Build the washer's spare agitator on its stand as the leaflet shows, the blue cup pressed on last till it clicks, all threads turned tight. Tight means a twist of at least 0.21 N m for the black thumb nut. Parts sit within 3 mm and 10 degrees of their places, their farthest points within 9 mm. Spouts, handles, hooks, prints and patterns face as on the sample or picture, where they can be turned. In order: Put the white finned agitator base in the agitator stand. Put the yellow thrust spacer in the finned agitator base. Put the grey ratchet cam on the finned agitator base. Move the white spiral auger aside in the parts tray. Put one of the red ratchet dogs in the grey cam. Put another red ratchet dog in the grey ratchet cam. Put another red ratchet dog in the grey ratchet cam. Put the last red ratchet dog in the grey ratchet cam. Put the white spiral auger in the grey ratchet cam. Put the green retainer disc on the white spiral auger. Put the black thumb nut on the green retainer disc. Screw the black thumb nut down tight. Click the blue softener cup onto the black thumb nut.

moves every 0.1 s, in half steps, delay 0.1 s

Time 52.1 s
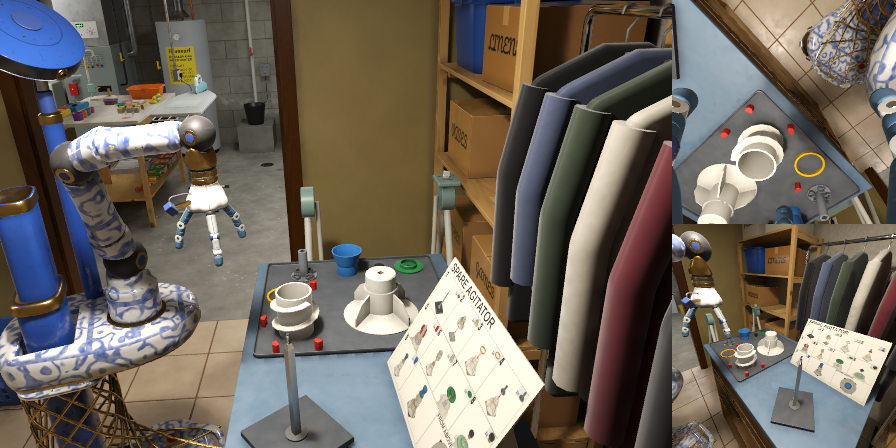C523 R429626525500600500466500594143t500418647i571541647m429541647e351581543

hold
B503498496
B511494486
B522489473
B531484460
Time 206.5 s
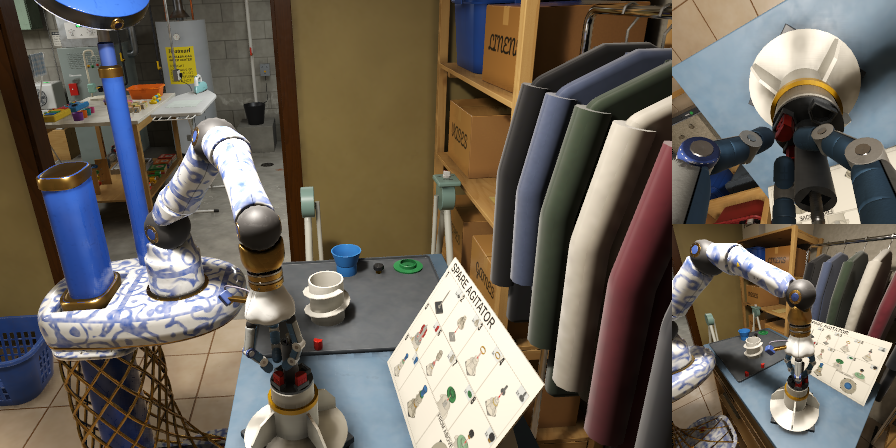C523 R470651450505600491580502560021t500482646i516509646m485509646e436568529

R500498500t500496501i503502501m496502501
R500484500500502500500
R499462502500506500500t500497500i503502500
R498428506498514499500
R496406517498524499500e488478527
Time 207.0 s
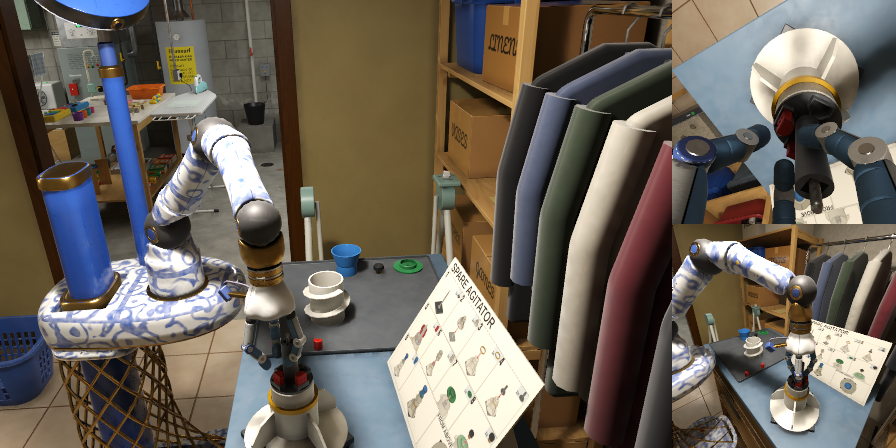C523 R470647450505599491581502559028t500478647i519511647m481511647e435567529

R490414546500538497500e485466550
R486448577501550498500
R482504594501552498500
R480554600500550497500
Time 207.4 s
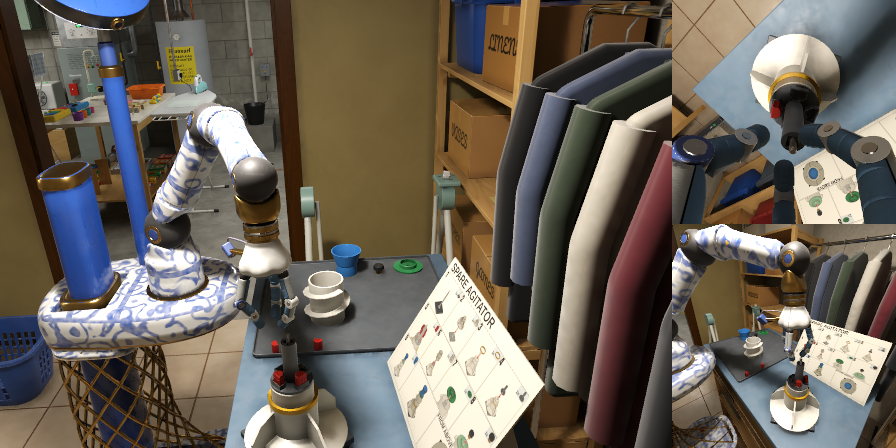C523 R468631459504599489593501536029t500478646i520511647m481511647e431560539

R481582598500546497500
R481586598501544498500
R481588596501542498500
R481588596500542497500
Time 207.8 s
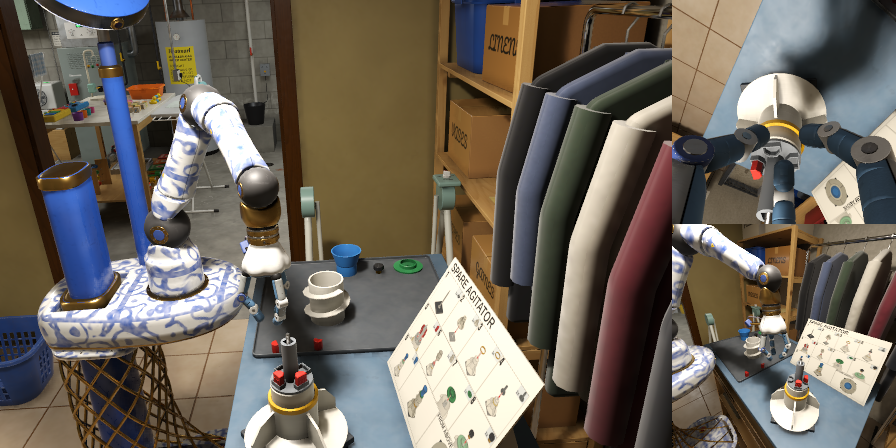C523 R464645479502599487600499503029t500478646i520511647m481511647e425554553

R481586598500544497500e494496545
R481586598500544497500
R482586597500542497500
R482586594498542496500
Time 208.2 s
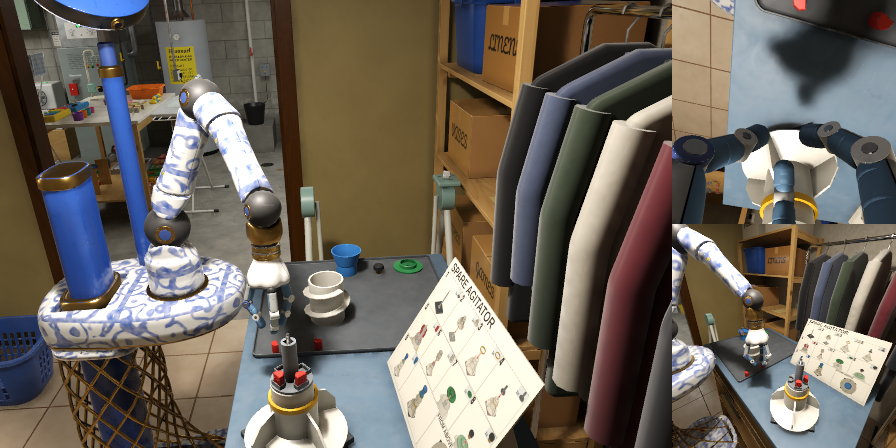C523 R460663500500599486596496472029t500478646i520511647m481511647e423552562

R483584593498540496500
R486576587501538496500
R488556565501528496500
R491534539500518497500
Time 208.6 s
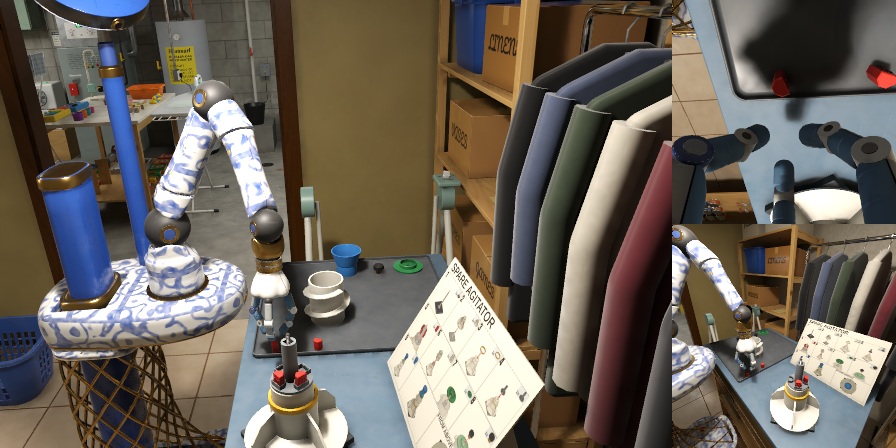C523 R457681519498599484584493446029t500478646i520511647m481511647e428555570

R495516519
hold
hold
hold
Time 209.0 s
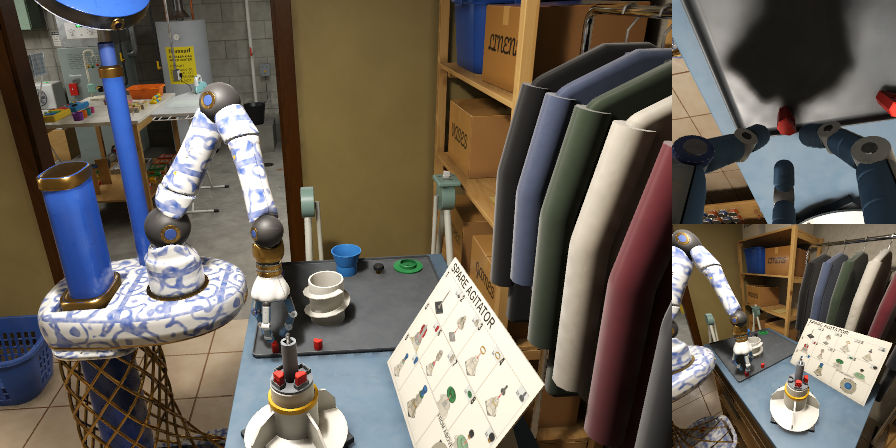C523 R455685524498599484579492439029t500478646i520511647m481511647e430556573

R502508501
R503518500502502501500
R504526498
R501528498
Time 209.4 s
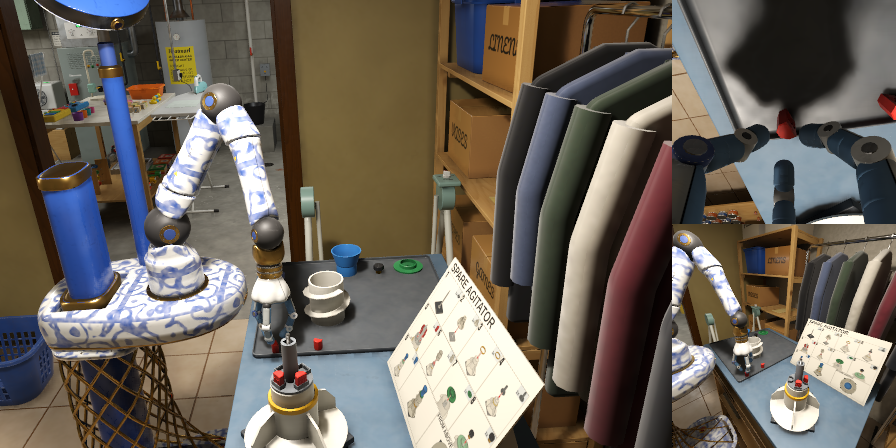C523 R456687524497599485579492439029t500478646i520511647m481511647e432557572

R500524500
R500518500
hold
R500502500
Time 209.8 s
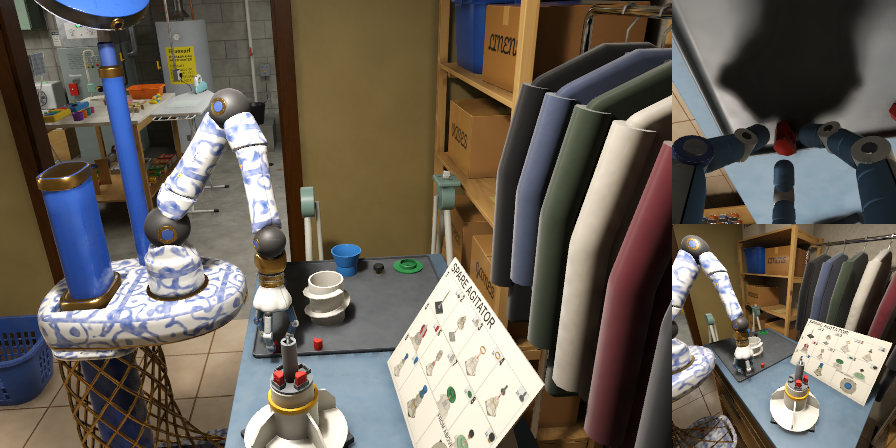C523 R456692524497599485578493438029t500478646i520511647m481511647e437560569

hold
R500500500
Rt500503500i498499500m503498500
Rt500505500i496497500m505497500
hold
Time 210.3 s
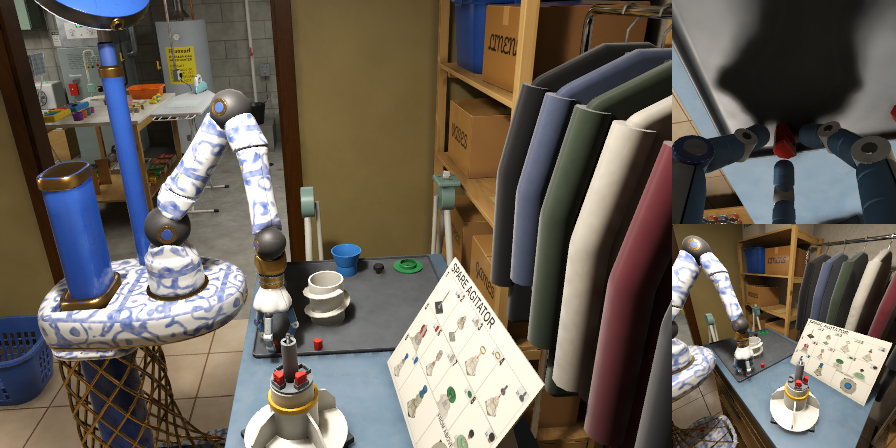C523 R456693524497599485578493438028t500478646i519511647m481511647e437560569

Rt500505500i496497500m505497500
Rt500505500i495498500m505497500
Rt500505500i495498500m505497500
Rt500505500i495498500m505497500
